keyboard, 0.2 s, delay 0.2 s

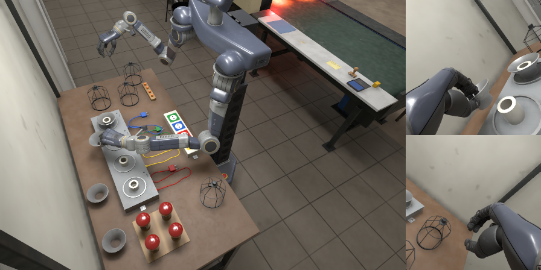R -487 838 1221, -27 94 -21, -75 -34 -57, 20, tips 15 29 124, 24 65 126, 7 64 125, -10 40 66, -21 39 59. L -411 997 740, -59 78 20, 74 62 -26, 0, tips 15 -40 124, 23 -54 125, 5 -52 126, -10 -43 55, -22 -42 51. Base. Camera 1117, 5 78 62, 100 -6 0

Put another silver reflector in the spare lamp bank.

L> d19 f5 w9 i1 e2 j1
